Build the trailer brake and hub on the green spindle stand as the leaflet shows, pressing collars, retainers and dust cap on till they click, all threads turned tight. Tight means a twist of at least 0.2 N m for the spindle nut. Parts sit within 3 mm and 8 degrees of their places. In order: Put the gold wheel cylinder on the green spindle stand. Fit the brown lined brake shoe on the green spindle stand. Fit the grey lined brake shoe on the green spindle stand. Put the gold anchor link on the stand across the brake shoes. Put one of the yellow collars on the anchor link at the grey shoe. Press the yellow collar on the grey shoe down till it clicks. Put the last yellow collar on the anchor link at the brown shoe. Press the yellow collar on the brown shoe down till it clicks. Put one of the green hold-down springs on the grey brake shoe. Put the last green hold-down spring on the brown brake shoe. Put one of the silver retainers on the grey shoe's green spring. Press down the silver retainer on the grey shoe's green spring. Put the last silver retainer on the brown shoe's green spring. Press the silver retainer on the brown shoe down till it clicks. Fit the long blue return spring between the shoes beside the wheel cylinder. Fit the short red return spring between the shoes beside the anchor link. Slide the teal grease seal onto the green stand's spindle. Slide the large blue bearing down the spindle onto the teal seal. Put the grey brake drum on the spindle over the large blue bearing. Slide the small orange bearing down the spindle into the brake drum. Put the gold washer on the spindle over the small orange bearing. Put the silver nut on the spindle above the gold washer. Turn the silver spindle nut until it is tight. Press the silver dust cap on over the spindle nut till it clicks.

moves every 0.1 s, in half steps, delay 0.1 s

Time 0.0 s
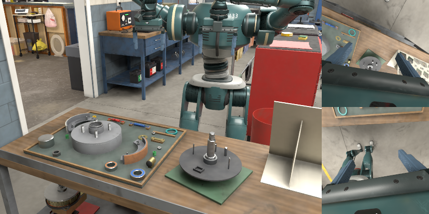C523 R486567576500600501403500525110e452502641 L552562529500600500597500475110e627514533

hold
B501497495
B504491482
B508483465
B511476452
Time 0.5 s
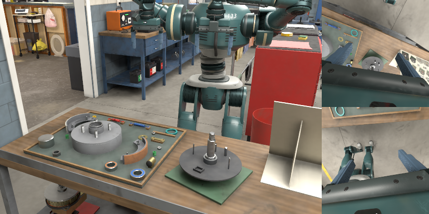C523 R483567578500600501404499528110e451502644 L547562529500600500596500472110e623514531

B513471444
B513471443
B511474449
B508480461
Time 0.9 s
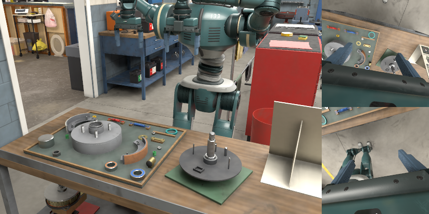C523 R461568593500600501410500544110e442502661 L516562534500600500590500456110e594514523

B505488477
B503495489
B505494486
B510487470
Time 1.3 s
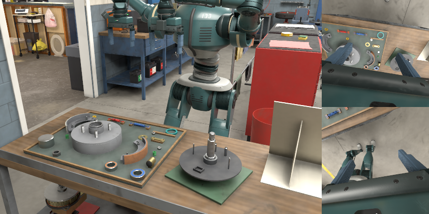C523 R453567600500600501413500550110e438502672 L504562537500600500586500450110e578514521

B516479453
B520474442
B520473441
B518476446
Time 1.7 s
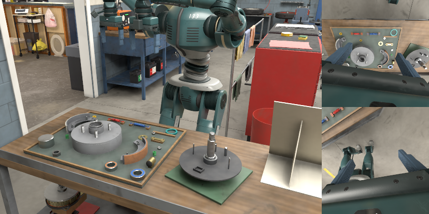C523 R438568614501600501422500562110e435502685 L479562544500600500578500438110e554514517

B514481458
B509489474
B504495488
B506495486
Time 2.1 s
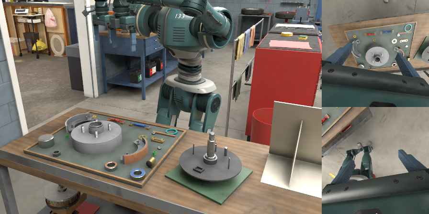C523 R428568626501600500429500571110e432502699 L461562552501600500571499429110e529514517

B514490470
B522483452
B527479442
B527478441
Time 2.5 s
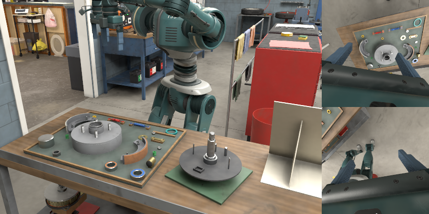C523 R420567635500600501437500578110e432502707 L445562559500600500563500422110e512514517

B523481449
B517486462
B509493480
hold
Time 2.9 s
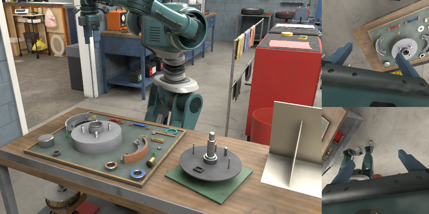C523 R410568651501600500449500586110e432502720 L424562571500600500551500414110e482514521

hold
hold
hold
hold
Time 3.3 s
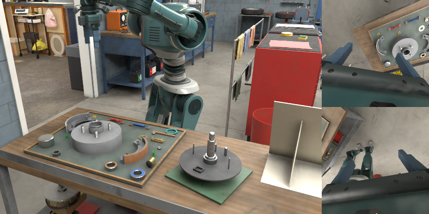C523 R411567650500600500449500586110e433502721 L425562571500600500551500414110e480514521

hold
hold
L515514476500488500460
L529528452500472500460
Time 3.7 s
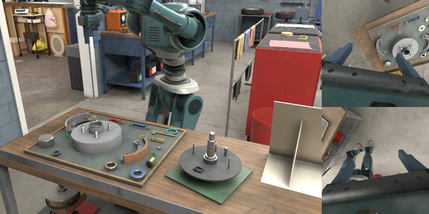C523 R411567650501600501449500586110e433502721 L425562570500600500552500415110e480514521

L540538431500462500460
L549544420500456500460
L553548416500454500460
L551546416500454500465e579520451
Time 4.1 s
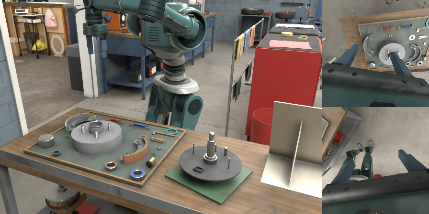C523 R411567650501600500449500586110e433502721 L434571555500600500575500434078e492518510

L551546418500454500500
L551546418500454500500
L551548416500454498500
L551548416500454498500
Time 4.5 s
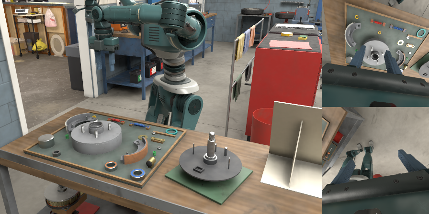C523 R411567650501600500449500586110e433502721 L446582536500600500593501465048e509524500

L553548418500454500500e580530481
L553546418500454500500e579526487
L551546416500454500500
L551546416498454500500
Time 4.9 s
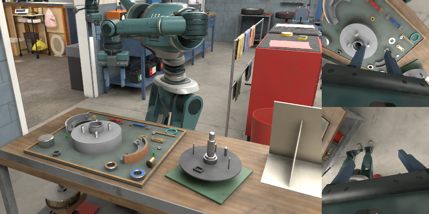C523 R411567650501600500449500586110e433502721 L457592518500600501600500499048e527531495

L553546416498452498500
L551546416500452498500
L551548418500454500500
L551548416498454500500
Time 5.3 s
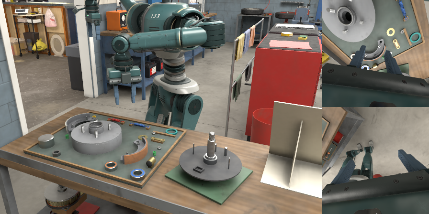C523 R411567650501600500449500586110e433502721 L468603499500600500594500535048e541538495

L553546416498454500500
L551546416500454500500
L551546416500454500500
L551546418500454500500e517506506
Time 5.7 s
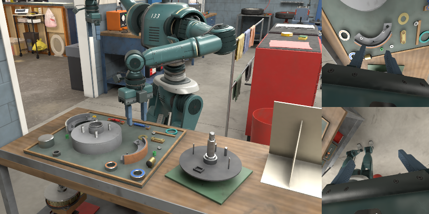C523 R411567650501600500449500586110e433502721 L480613480500600501575500566048e551543497

L551546420498456500500e509504505
L546544424498458500500
L534540444500468500500
L520536466500482500500
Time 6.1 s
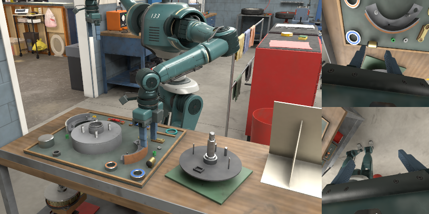C523 R411567650501600501449500586110e433502721 L490623463500600500550500587048e553545497

L510522483498492500500
hold
hold
hold
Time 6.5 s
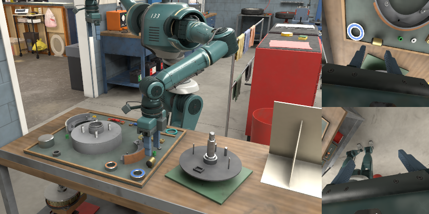C523 R411567650501600500449500586110e433502721 L492627460500600500545500589048e552546497

L495520507500498498500
L489540511500496498500
L493548509
L496548504
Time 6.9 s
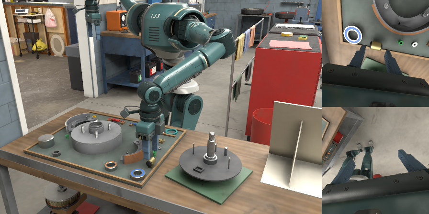C523 R411567650501600501449500586110e433502721 L491633461500600500543500590048e550546496

L500540502
L500528500
L500514500
hold
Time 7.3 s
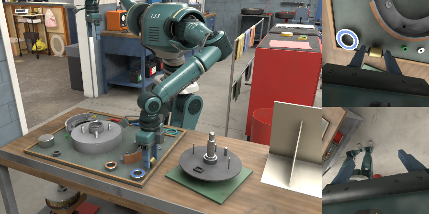C523 R411567650501600501449500586110e433502721 L491640461501600500543500590048e547548496

L500500500
hold
L500500500500500500460
L500500500500500500460
L500500500500500500460
L500500500500500500461
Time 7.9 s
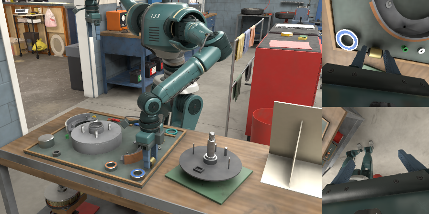C523 R411567650501600501449500586110e433502721 L490641462500600500543500590038e546548495

hold
hold
L500496500
L502474500
L506450495500496500500
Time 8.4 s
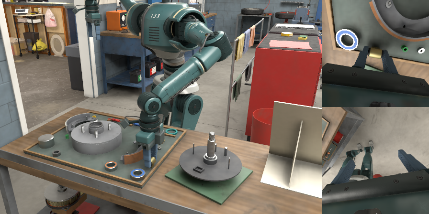C523 R411567650501600501449500586110e433502721 L491640462501600500543500590035e547548496

L519442490500482500500
L532448482500468500500
L545464475500454500500
L553476470500446500500
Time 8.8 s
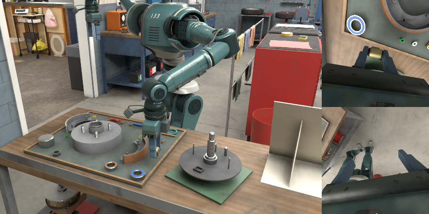C523 R411567650501600501449500586110e433502721 L496628458500600500527500596035e553546497

L557482469500442500500
L559484469500442500500
L559484467500442500500
L559484467500442500500
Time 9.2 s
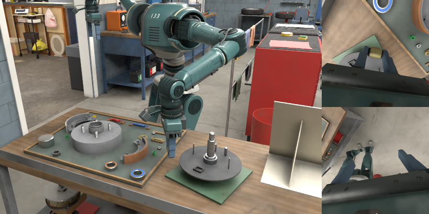C523 R411567650501600501449500586110e433502721 L508624451500600500483500599035e560547500

L559484467500442500500
L559484467498442500500
L557484469498444498500
L551488472500450498500
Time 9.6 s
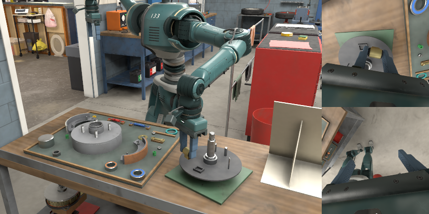C523 R411567650501600501449500586110e433502721 L521621444500600500442500581035e565547502

L536498480500464500500
L523510487500480500500
L511510495500490500500
hold
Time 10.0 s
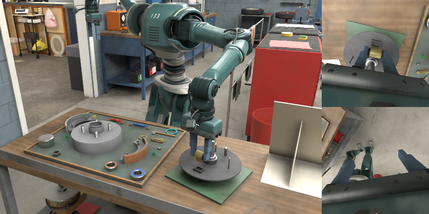C523 R411567650501600501449500586110e433502721 L529621440500600500424500565035e566547503

hold
hold
L496514498500502500500
L494528497498504500500
L496528498
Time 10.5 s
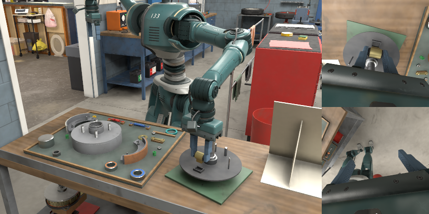C523 R411567650501600500449500586110e433502721 L528623440500600500424500565035e565547502

L498522500500502500500
L498518500
L498516500
hold
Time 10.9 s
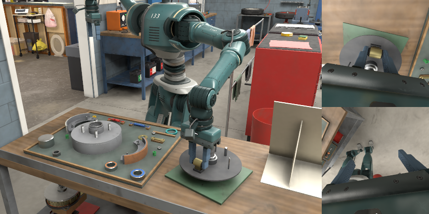C523 R411567650501600501449500586110e433502721 L528628440500600500425500566035e563547501

L500502500
hold
hold
L500500500500500500513
hold
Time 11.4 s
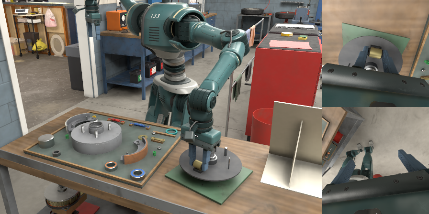C523 R411567650501600501449500586110e433502721 L528629440500600500425500566035e563548501

hold
hold
L500486500
L498458500
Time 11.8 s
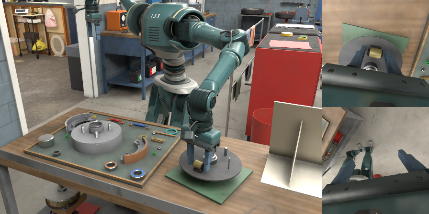C523 R411567650501600501449500586110e433502721 L528629440500600500425500566048e563548501

L481450512500500500472
L451464534500502500500
L429484546
L420504553500502500500
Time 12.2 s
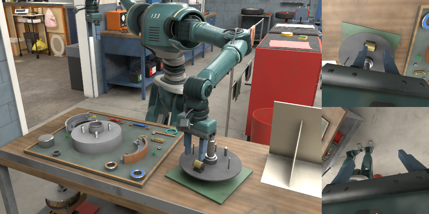C523 R411567650501600501449500586110e433502721 L523621443500600499425500566035e566547502

L416514556
L416516556500502500500
L416516556
L416518556502502500500
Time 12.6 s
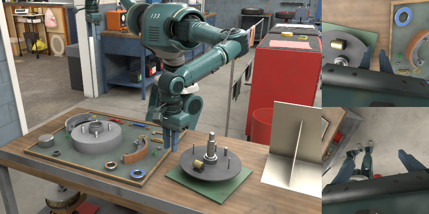C523 R411567650501600501449500586110e433502721 L504623455500600499426501567020e562547500

L418516554e454496481
L420516553500502500500e450496484
L433518544e454500487
L455524531500502502500e467506492
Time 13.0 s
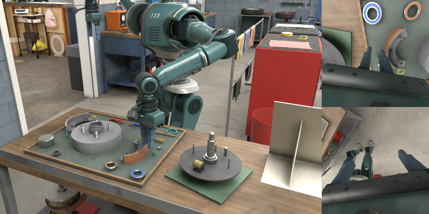C523 R411567650501600501449500586110e432502721 L486626468500600499427501568020e551547497

L478520515e479502494
L493510505e492502499
hold
hold
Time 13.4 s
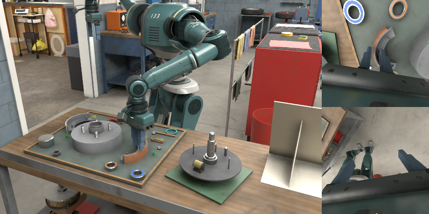C523 R411567650501600501449500586110e433502721 L480630472500600500428500569020e546547495

hold
hold
L502520498
L502542496500502498500
L500544498
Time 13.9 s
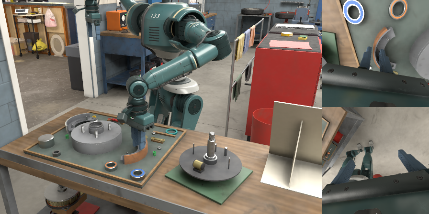C523 R411567650501600501449500586110e433502721 L480632472500600500428500569020e546548495

L500532500500500500500
hold
L500504500
hold
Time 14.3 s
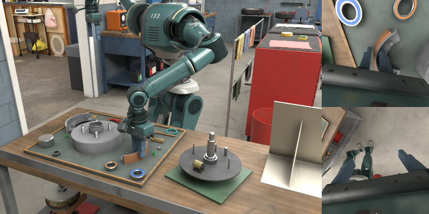C523 R411567650501600501449500586110e433502721 L480639472500600500428501569020e543550495

hold
L500500500500500500480
hold
hold
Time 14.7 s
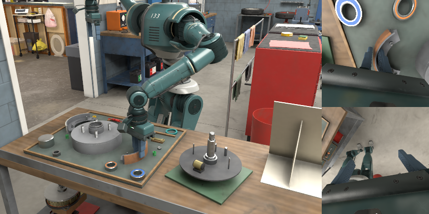C523 R411567650501600501449500586110e433502721 L480639472500600500428500569011e543550495

hold
L500494500
L500468500
L500438500
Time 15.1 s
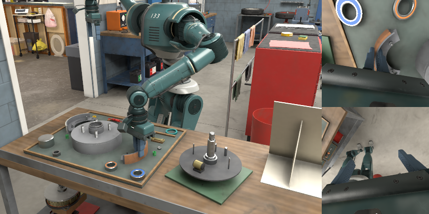C523 R411567650501600501449500586110e433502721 L480638472501600500428501569007e543550495

L502410500
L509396495
L530402484502502500500
L553418472502506500500
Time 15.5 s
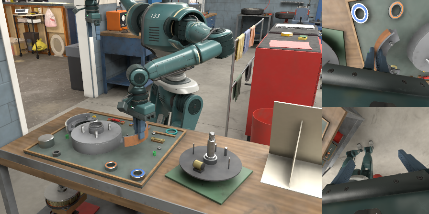C523 R411567650501600501449500586110e433502721 L482618471500600499428501570007e549546496

L574440461502508500500
L587460454500508500500
L591470451500510500500
L593474451500510500500
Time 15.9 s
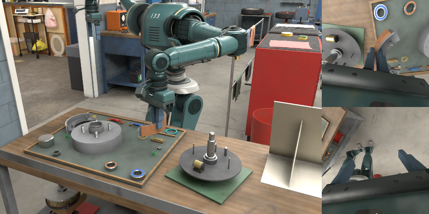C523 R411567650501600501449500586110e432502721 L499606461500600500433500574007e561545500

L593476451500508500500
L595476451500508500500
L595474451500510500500
L593474451500510500500e517510512
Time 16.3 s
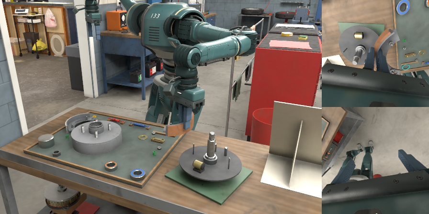C523 R411567650501600501449500586110e433502721 L520601450499600500438500579007e571546505

L593476453500510498500e509508507
L593480453500510498500e502502504
L587504454500510500500
L578534459500508500500
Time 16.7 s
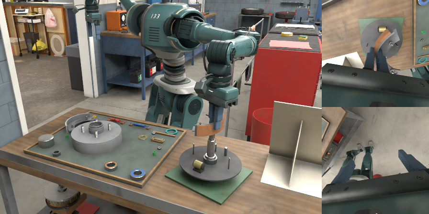C523 R411567650501600500449500586110e433502721 L540596439500600500444500583007e574547507

L551568474
L523588487
L506580495
L500558500
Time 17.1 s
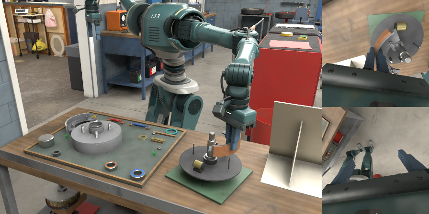C523 R411567650501600501449500586110e433502721 L550612434500600500447500585007e572547506

L498528500
L500506502
L500498502
hold
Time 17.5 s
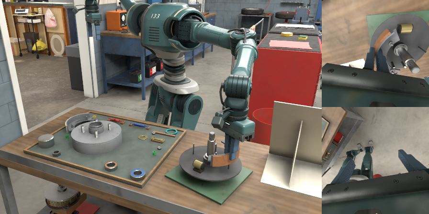C523 R411567650501600501449500586110e433502721 L550618435500600500447500585007e571547505

L500500500500502500500
L500506500
L498512502500502500500
L498514500
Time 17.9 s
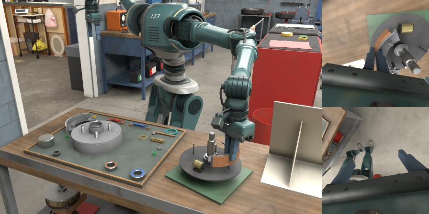C523 R411567650501600501449500586110e433502721 L550619435500600500447500585007e571547505

L498512500
L500514500
L500516500
L500516500
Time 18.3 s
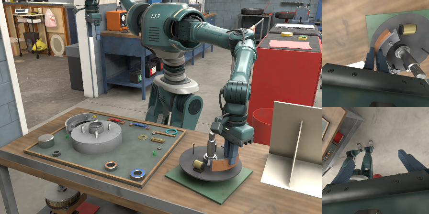C523 R411567650501600501449500586110e433502721 L550623435500600500448500585007e570547505

L500518500
L500520500
L500516500
L500508500
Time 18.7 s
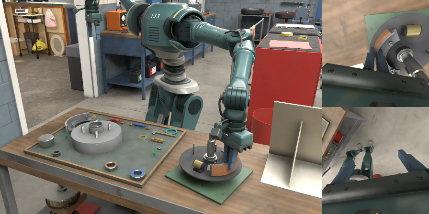C523 R411567650501600501449500586110e433502721 L550627435500600500448500585007e568548504

hold
hold
L500500500500500500513
hold
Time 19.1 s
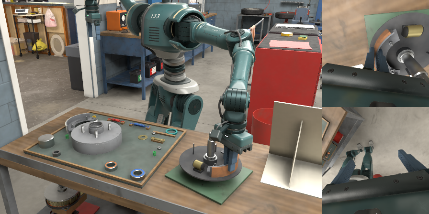C523 R411567650501600501449500586110e433502721 L550628435500600500448500585008e568548504

hold
hold
L500494500
L500470500
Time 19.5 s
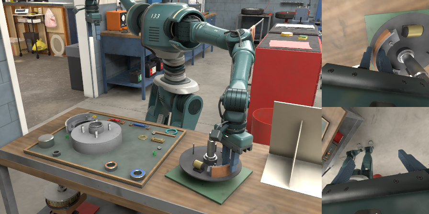C523 R411567650501600501449500586110e433502721 L550628435500600500448500585020e568548503

L498442502
L489418507
L478410517e524504517
L453430533500492500500e520508516
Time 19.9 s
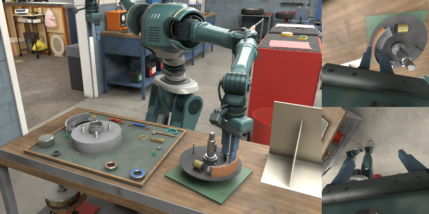C523 R411567650501600501449500586110e433502721 L548613436499600499448500585020e572547506

L429458548500486500500e517508512
L414486556500484500500
L410506559502484500500
L408512561502484502500
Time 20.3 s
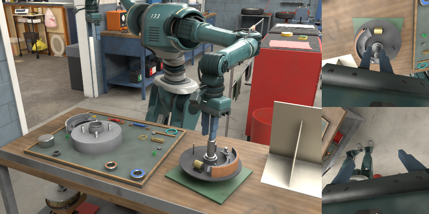C523 R411568650501600501449500586110e433502721 L532606446500600499440501580020e576549509

L408512561500484502500
L410512560500484500500
L410512560502486500500
L410514560502486502500
